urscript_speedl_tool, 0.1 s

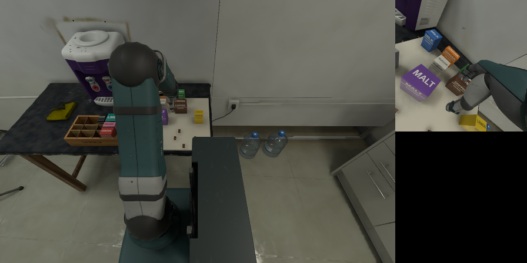R -134 631 680, 0 100 0, 0 0 100, 71, tips 15 4 125, 24 90 125, 7 90 125. Base. Head -90 52. Camera 1533, 0 79 61, 100 0 0

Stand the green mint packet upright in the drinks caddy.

speedl(in_tool([0.000, 0.000, 0.000, 0.00, 0.00, 0.00]), a=5)
rq_move(68)
set_thumb([0.000, 0.000, 0.000])
set_index([0.000, 0.000, 0.000])
set_middle([0.000, 0.000, 0.000])
set_base([-0.095, 0.000, 0.00])
set_head([0.00, 0.00])
